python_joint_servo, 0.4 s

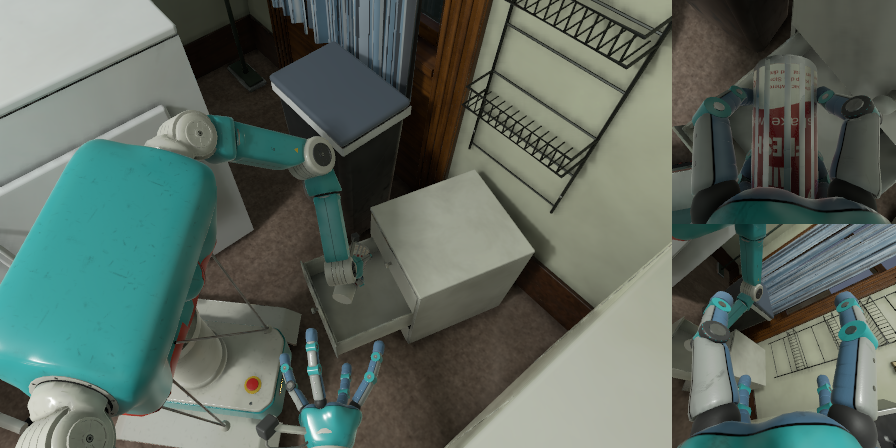R joints 50 40 -1 114 121 -71 36, 436 -118 702, -13 99 -7, 95 14 29, 126, tips 0 -73 123, 72 0 123, 0 72 123, -72 0 123. L joints 57 38 -87 85 37 -86 -69, 416 305 148, 9 51 -85, 81 46 36, 72, tips 0 49 123, 46 0 123, 0 -36 122, -38 0 122. Torso joints 140. Camera 500 -302 1369, -11 52 -85, 99 13 -5
right.servo_j([0.873, 0.703, -0.014, 1.997, 2.106, -1.243, 0.630])
right.gripper.move(0.126)
right.move_thumb(0.000, -0.073, 0.123)
right.move_index(0.072, 0.000, 0.123)
right.move_middle(0.000, 0.072, 0.123)
right.move_ring(-0.072, 0.000, 0.123)
left.servo_j([0.996, 0.669, -1.521, 1.487, 0.643, -1.495, -1.206])
left.gripper.move(0.072)
left.move_thumb(0.000, 0.049, 0.123)
left.move_index(0.046, 0.000, 0.123)
left.move_middle(0.000, -0.036, 0.122)
left.move_ring(-0.038, 0.000, 0.122)
torso.move(0.140)

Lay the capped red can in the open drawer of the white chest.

left.servo_j([0.983, 0.642, -1.526, 1.433, 0.631, -1.465, -1.212])
left.gripper.move(0.057)
left.move_thumb(0.000, 0.013, 0.113)
left.move_index(-0.006, -0.002, 0.098)
left.move_middle(0.004, 0.006, 0.099)
left.move_ring(0.003, -0.002, 0.102)
